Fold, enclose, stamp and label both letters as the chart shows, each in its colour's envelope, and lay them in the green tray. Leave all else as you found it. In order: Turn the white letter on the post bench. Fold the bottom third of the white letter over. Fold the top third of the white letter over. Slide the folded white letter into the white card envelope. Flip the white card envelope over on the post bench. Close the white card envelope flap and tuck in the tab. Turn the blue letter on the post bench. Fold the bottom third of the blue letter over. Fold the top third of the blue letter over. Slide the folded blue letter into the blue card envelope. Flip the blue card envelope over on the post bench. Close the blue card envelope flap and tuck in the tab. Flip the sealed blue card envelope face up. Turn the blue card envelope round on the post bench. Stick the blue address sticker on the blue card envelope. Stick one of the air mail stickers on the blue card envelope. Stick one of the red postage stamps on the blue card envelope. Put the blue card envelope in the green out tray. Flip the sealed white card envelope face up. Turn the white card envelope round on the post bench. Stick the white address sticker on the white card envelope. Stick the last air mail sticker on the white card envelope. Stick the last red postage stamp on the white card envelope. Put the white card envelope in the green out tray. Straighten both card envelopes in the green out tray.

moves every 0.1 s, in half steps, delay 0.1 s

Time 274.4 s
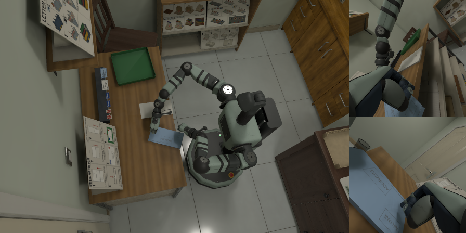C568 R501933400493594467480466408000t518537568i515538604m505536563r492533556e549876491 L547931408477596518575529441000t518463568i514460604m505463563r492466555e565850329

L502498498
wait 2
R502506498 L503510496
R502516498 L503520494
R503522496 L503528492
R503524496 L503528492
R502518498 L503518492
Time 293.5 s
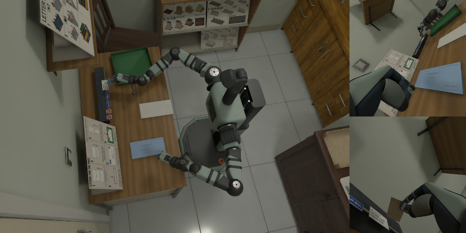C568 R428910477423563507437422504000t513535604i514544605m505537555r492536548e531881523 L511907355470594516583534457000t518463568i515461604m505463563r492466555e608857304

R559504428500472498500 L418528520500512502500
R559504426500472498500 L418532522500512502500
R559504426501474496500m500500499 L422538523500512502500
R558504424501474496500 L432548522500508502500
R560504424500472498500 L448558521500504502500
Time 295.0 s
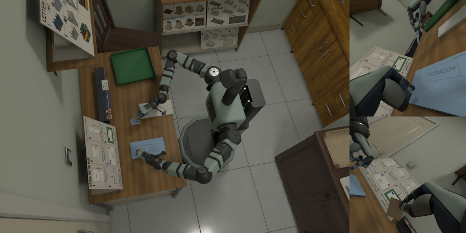C568 R474914413444570456447428455000t514535604i515544605m505538553r492536547e526881515 L480929365472594520577534446000t518463568i515461604m505463563r492466555e569858318

R557504426502472498500
R557504426502472498500e481504453
R555506429501474496500e484508455
R550512433501476496500e485510451 L502498500
R538518451500482498500
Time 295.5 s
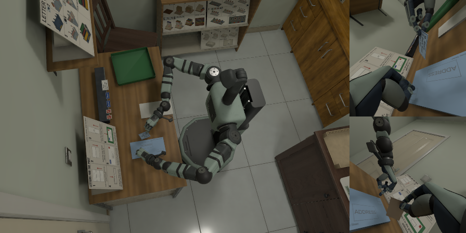C568 R490916392458572444458430442000t514535604i515544605m505538553r492536547e521881504 L480928365472594520577534446000t518463568i515461604m505463563r492466555e569858318

R520526477
R507522495500498500500
R502510502
R502502502
hold
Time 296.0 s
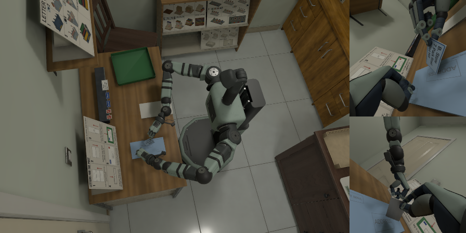C568 R495921385464572441462431439000t514535604i515544605m505538553r492536547e520884498 L480928365472594520577534446000t518463568i515461604m505463563r492466555e569858318

hold
hold
hold
L501498504
hold
R502498502
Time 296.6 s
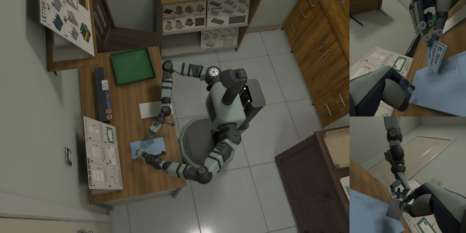C568 R495921385464572441462431439000t514535604i515544605m505538553r492536547e520884498 L480928365472594520577534446000t518463568i515461604m505463563r492466555e569858318

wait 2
R487498494500506500500
R472498486500512500500
R466502483500514500500
R470506485500514500500
R487512494
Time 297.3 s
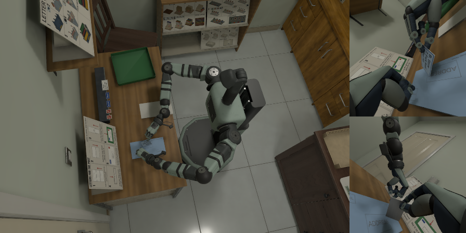C568 R490921383460572444458431441000t514535604i515544605m505538553r492536547e519885494 L480928365472594520577534446000t518463568i515461604m505463563r492466555e569858318

R506516503
R515520508500502502500
R517520509e504526499
R515520506
R513518506
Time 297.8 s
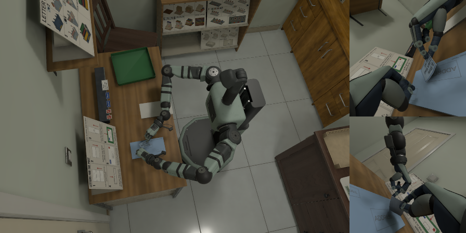C568 R490927383457572445456431443000t514535604i515544605m505538553r492536547e519890492 L480928365472594520577534446000t518463568i515461604m505463563r492466555e569858318

R513518506
R511518506
R510518503
R508518503
R508516503
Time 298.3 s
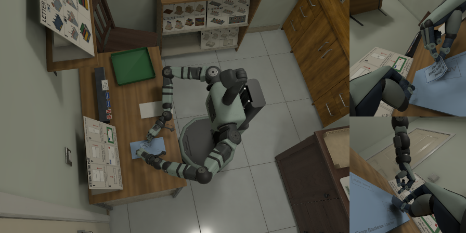C568 R493931383457572445456431443000t514535604i515544605m505538553r492536547e520892492 L480928365472594520577534446000t518463568i515461604m505463563r492466555e569858318

R506514503
R504514503
R504512503
R504506503
R504502503
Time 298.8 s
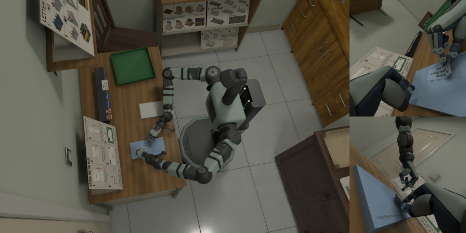C568 R494936384457572445456431443000t514535604i515544605m505538553r492536547e520895491 L480928365472594520577534446000t518463568i515461604m505463563r492466555e569858318

hold
hold
Rt503509497r500501499
hold
R502500502
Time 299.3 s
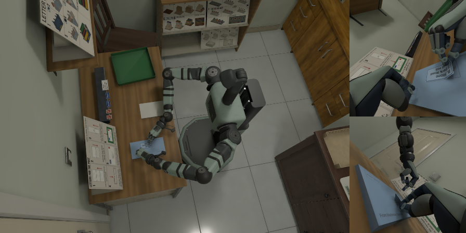C568 R494936384457572445456431443000t514535604i515544605m505538553r492536547e521895491 L480928365472594520577534446000t518463568i515461604m505463563r492466555e569858318

hold
R500500502
hold
hold
R502500502
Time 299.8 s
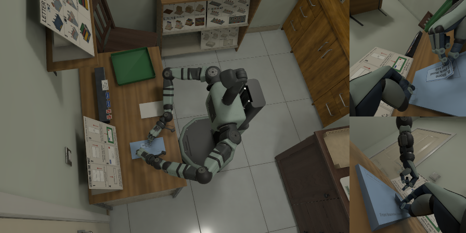C568 R494936384457572445456431443000t514535604i515544605m505538553r492537546e521895491 L480928365472594520577534446000t518463568i515461604m505463563r492466555e569858318

L503502510
L506506525
L508510540
L509512550e484510510
L509516548
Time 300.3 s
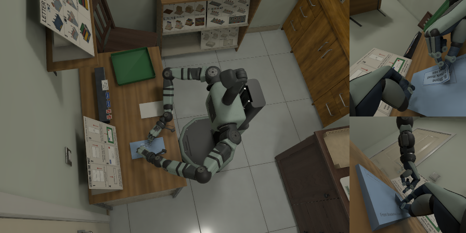C568 R494936384457572445456431443000t515535604i515544605m505538553r492537546e521895491 L481930371472594520577534446000t518463568i515461604m505463563r492466555e567859320

L508522540
L506524525
L504524511
L504520503
hold
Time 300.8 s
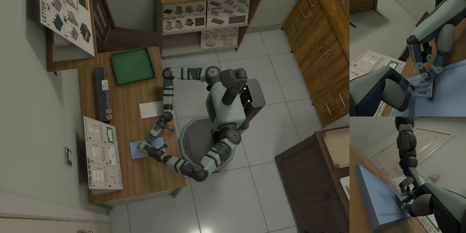C568 R494936384457572445456431443000t514535604i515544605m505538553r492537546e521895491 L482935378471594520577535446000t518463568i515462604m505463563r492466555e564862321

hold
Rt502507497i501493497 Li500498501
Rt501502499i500498499
Rt500499500i500501500
Li499497501
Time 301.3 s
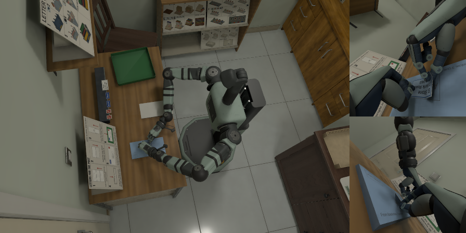C568 R494936384457572445456431443000t514535604i515544605m505538553r492537546e521895491 L482935378471594520576535446000t518463568i515461604m505463563r492466555e564862321

R500498502t500498500i500501500
Li499497501
Rt501496500i500503500
Rt500491500i499506500m500499502r500499503 Li499496501
Rt499489501m500500504r500499504
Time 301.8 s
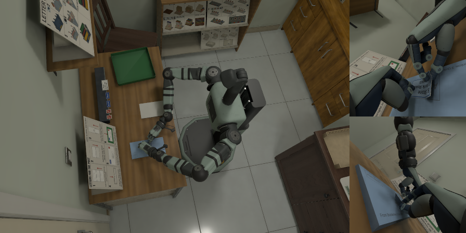C568 R494936384457572445456431443000t514534604i515546605m505538553r492537546e521895491 L482935378471594521576535446000t518463568i515461604m505463563r492466555e564862321

Rt499488501m500499507r500499504
Rt498488502i499502501r500499505 Li499495501
Rt498488502m500501503r500499504
R504502503t498488502m500500502r500499504 Li499496501
Ri499500500m500500502
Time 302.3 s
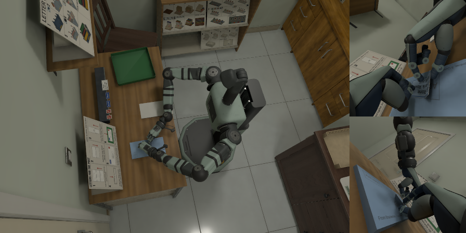C568 R494935384457572445456430443003t513529603i513553606m505537559r492535553e520895491 L482935378471594521576535446000t518463568i515461604m505463563r492466555e564862321

R501500504t498487502m500500502r500499502
R501500504t498487503m500500502
R501500504
R501500504
R501502504 Li499495501
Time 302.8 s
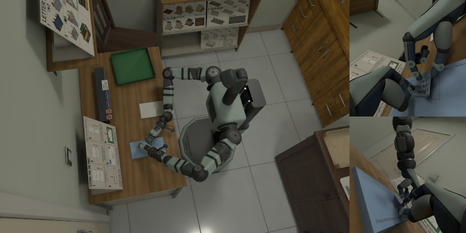C568 R494934384457572445456430443007t513526604i513553606m505537562r492533556e520894491 L482935378471594521576535446000t518463568i515461604m505463563r492466555e564862321

R509502509
R516502516
R521500521500502500500
R523494524500506500500
R523474526498516502500t500494501e506512513
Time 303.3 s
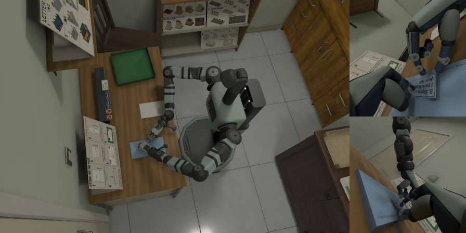C568 R497934386457572445456430444010t512523605i513553606m505537562r492533556e521894493 L482935378471594520576535446000t518463568i515461604m505463563r492466555e564862321

R517454533496524501500t500497501e505514507 L502510500
R500452553498526502500t501505499e505502521 L502496500i499494501
R483460572497522504500t501508499e508492540 L506482501
R474464583497520504500t501508499e513490552 L521480509i499494501
R473464585497520504500t501505499 L538490514i500499500
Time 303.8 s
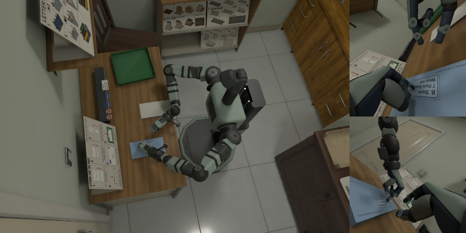C568 R497923401445570454447428455010t512522605i513553606m505537562r492533556e523894503 L483933378472594520577534446000t518463568i514459605m505463563r492466555e566860321

R474464583497520504500 L531510509i500501500
R472466581498520502500 L514522502
R473472575498518502500 L504504501
R476474569498516502500 L508480503
R482478554500512502500 L527480510
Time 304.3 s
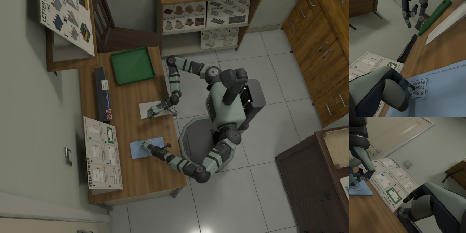C568 R489914423436568463441426466006t513526605i513553606m505537562r492533556e528889517 L488934379472594520577534446000t518463568i514460605m505463563r492466555e568859319

R491484535500508502500 L542494516
R498492516 L533512511
L514522504
L504506501
L503474496
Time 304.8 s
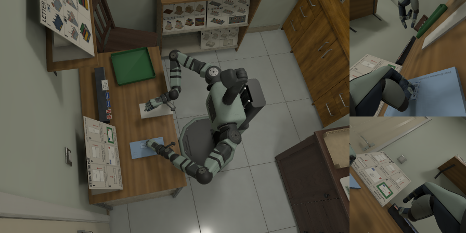C568 R486911430434567466440426469006t513526605i513553606m505537562r492533556e530887521 L495935382472594520577534446000t518463568i514460605m505463563r492466555e569860318

L512446486e530476486
L524430475e550470477
L529426470e556470476
Re504508503 L527432470
L522448475
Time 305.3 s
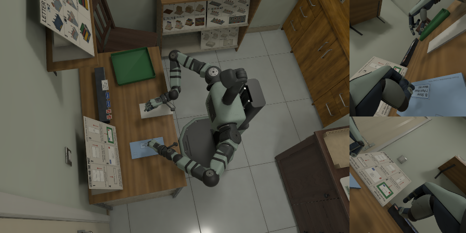C568 R486911430434567466440426469006t513526605i513553606m505537562r492533556e530887521 L498922377472594520577534446000t518463568i514460605m505463563r492466555e579853313

L514466484
L507482493
hold
hold
hold
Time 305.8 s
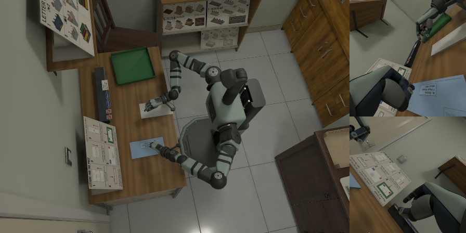C568 R486912430434567466440426469006t513526605i513553606m505537562r492533556e531888521 L501914373472594519577534445000t518463568i514460605m505463563r492466555e586850311

hold
hold
hold
R504500501
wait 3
B500504500
B500515500
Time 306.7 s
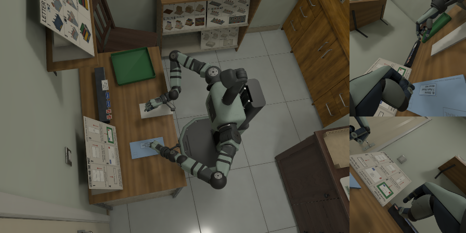C568 R486912430434567466440426469006t513526605i513553606m505537562r492533556e531888521 L501914373472594519577534445000t518463568i514460605m505463563r492466555e586850311

R505498497 B500529500
L503500490502500500500 B500542499
B500551499
B500554500
B500551500
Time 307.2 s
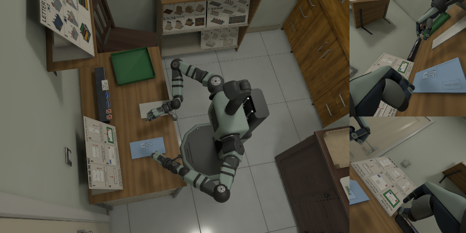C568 R491911410434567466440426469006t513526605i513553606m505537562r492533556e534888504 L505914353472594520577534445000t518463568i514460605m505463563r492466555e590851294

B500543500
B500530500
B500515500
hold
hold
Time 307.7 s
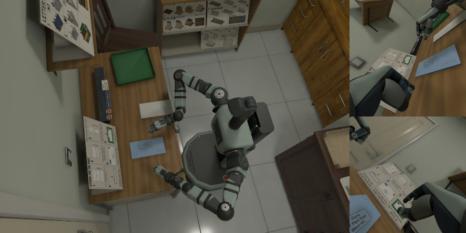C568 R494912393434567466440426469006t513526605i513553606m505537562r492533556e539888485 L509914337472594520576534445000t518463568i514460605m505463563r492466555e593850275

hold
hold
hold
hold
hold
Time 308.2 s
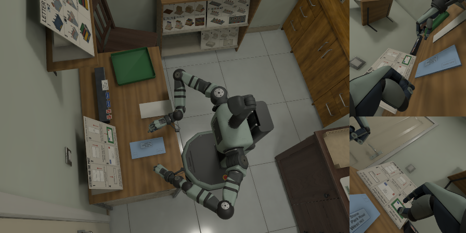C568 R494912394434567466440426469006t513526605i513553606m505537562r492533556e538888485 L509914337472594520577534445000t518463568i514460605m505463563r492466555e594851275

hold
R490502513500506500500t500498500i500502500
R476504525500512502500t500495500i500504500
R460508539499516504500
R448512551499522504500t500497500i500503500
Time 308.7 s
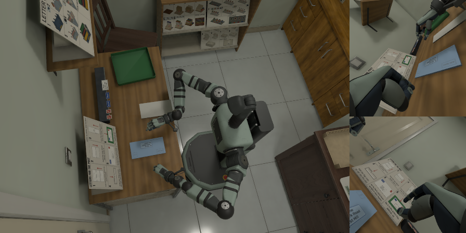C568 R489913399431566471439425474011t513523605i513555606m505537562r492533556e539888486 L509914337472594520577534445000t518463568i514460605m505463563r492466555e594851275

R439512560500526502500
R437512562500528502500
R437512562499528504500
R437514560499528504500e502510498
R435512559499528504500
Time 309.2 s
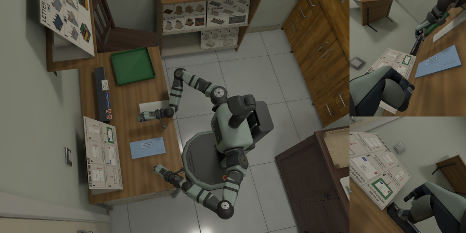C568 R471917416424564490437423490013t513522604i513557606m505537562r492533556e540889487 L509914337472594520577534445000t518463568i514460605m505463563r492466555e594851275

R435512561499528504500
R435512561499528504500
R437514560499528504500
R437512560501528504500
R435512561501528504500e491518478
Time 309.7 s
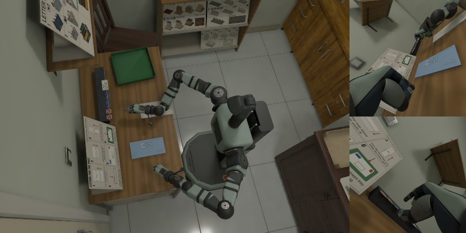C568 R454920431422562508439421505013t513522604i513557606m505537562r492533556e538890485 L509914337472594520577534445000t518463568i514460605m505463563r492466555e594851275

R435512561499526504500e493520479
R435512559500526502500e490522472
R435510557500526502500
R438514554499524504500
R445514543500516502500
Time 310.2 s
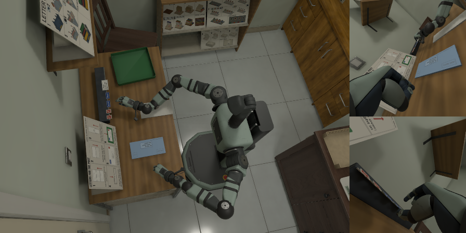C568 R434925450425559529445419521013t513522604i513557606m505537562r492533556e535896476 L509914337472594520577534445000t518463568i514460605m505463563r492466555e594850275

R453516530500508500500
R463514519
R474512510
R489506505
R498500502
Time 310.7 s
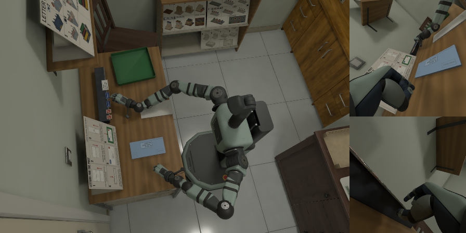C568 R424929455426559532446419523013t513522604i513557606m505537562r492533556e533899469 L509914337472594520577534445000t518463568i514460605m505463563r492466555e594850275

hold
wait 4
R502496500
hold
hold
hold
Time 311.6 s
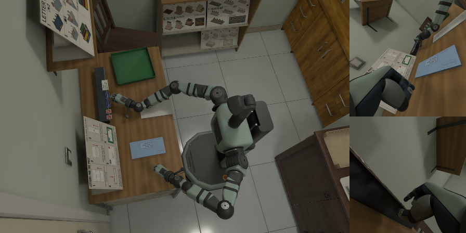C568 R424928455426559532446419523013t513522604i513557606m505537562r492533556e533899469 L509914337472594520577534445000t518463568i514460605m505463563r492466555e594850275

R495498503
R489498506
R487498506
R487498508
R489496508
R491496507
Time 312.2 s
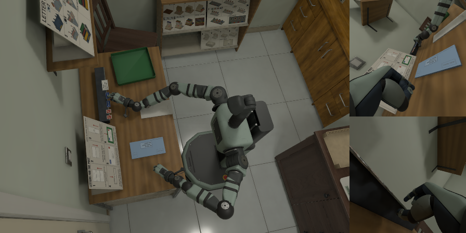C568 R421929457426559532446419523013t513522604i513557606m505537562r492533556e532899465 L509914337472594520577534445000t518463568i514460605m505463563r492466555e594850275

hold
hold
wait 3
R504500503
hold
hold
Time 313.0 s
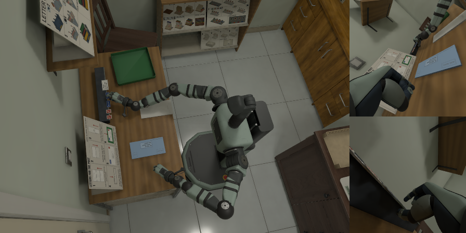C568 R420929458426559532446419523013t513522604i513557606m505537562r492533556e532899465 L509914337472594520577534445000t518463568i514460605m505463563r492466555e594850275

hold
Rt500504500i500496500
Rt500506500i500494500
Ri500494500
Rt500505500i500493500
Rt500504500i501494500
Rt500504500i501493500
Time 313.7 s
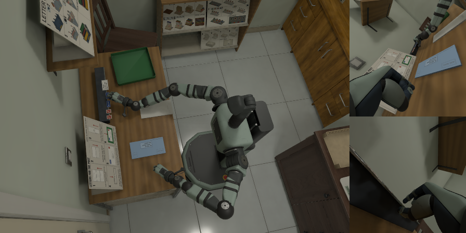C568 R420929458426559532446419523004t513527605i513551606m505537562r492533556e532899465 L509914337472594520577534445000t518463568i514460605m505463563r492466555e594850275

Rt500505500i501493499
Rt500505500
R502498500t500506500i500498500
Rt500504499i501495499
Rt501507497i502490497m500500499r500500499
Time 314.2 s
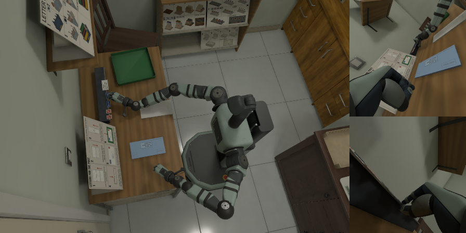C568 R420928458426559532446419523000t512531605i514546606m505537562r492533556e532899465 L509914337472594520576534445000t518463568i514460605m505463563r492466555e594850275

Rt502511495i503486494m500500497r500500497
Ri502486494
R502496500t501511496m500500497
R502488500m500500497r500500498
R501478504500500500500r500500498
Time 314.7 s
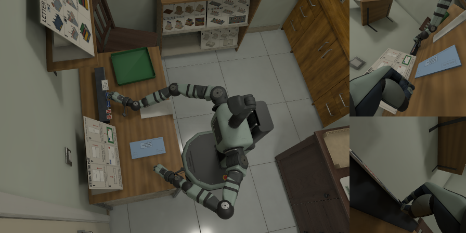C568 R419928458426559532446419523000t513534604i514542605m505537559r492533553e532898465 L509914337472594520577534445000t518463568i514460605m505463563r492466555e594850275

R499472508i502489496m500500497r500500498
R498466512r500500498e499494506
R496460512
R501460508500498500500m500500498r500500498
R508456499500496500500
